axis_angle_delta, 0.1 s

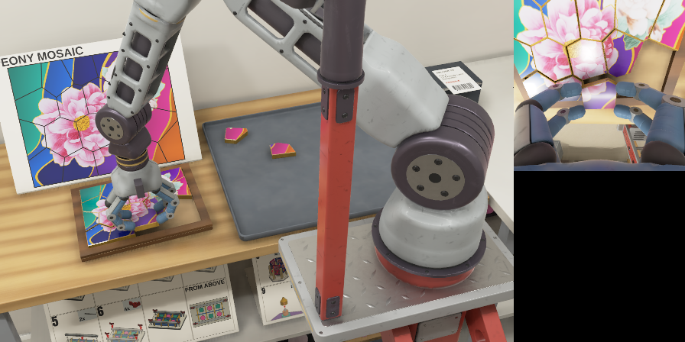R 555 430 40, 0 0 -100, 5 -100 0, 44, tips 18 -30 131, 18 29 130, -18 28 130, -18 -29 130. Base. Camera -400 414 903, 76 -17 -63, -25 -97 -4

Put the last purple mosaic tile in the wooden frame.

position: 0.1 -0.1 -0.4; gripper: 2.9; thumb: 0.0 0.4 -0.1; index: 0.0 -0.6 -0.2; middle: 0.0 -0.8 -0.3; ring: 0.0 0.9 -0.3
base: 0.0 0.0 0.0
